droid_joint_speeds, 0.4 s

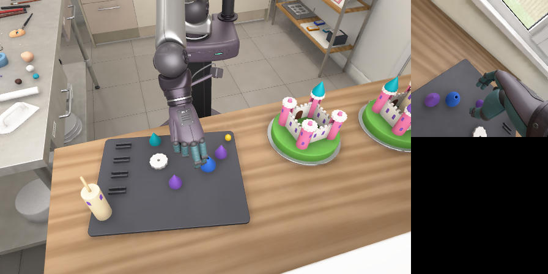R joints 17 38 12 80 11 29 -30, 686 -42 104, 0 0 -100, 98 21 0, 52, tips 15 13 125, 24 80 125, 7 80 125, -10 40 66, -21 39 59. Torso joints 657. Camera 1131 -51 678, -65 5 -76, 9 100 -1

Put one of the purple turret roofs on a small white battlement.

[0.15, 0.23, 0.05, -0.25, 0.02, 0.06, -0.18, 0.45, 0.000, 0.000, 0.000, 0.000, 0.000, 0.000, 0.000, 0.000, 0.000, 0.000, 0.000, 0.000, 0.000, 0.000, 0.000, 0.000]
